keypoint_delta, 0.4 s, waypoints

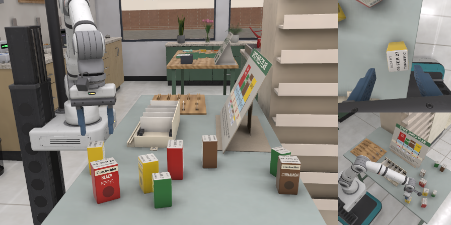R -201 297 809, 0 100 0, -100 0 -7, 63. Base. Camera 418, -1 30 95, 100 2 0

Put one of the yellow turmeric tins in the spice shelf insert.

R496507490501501499501501498
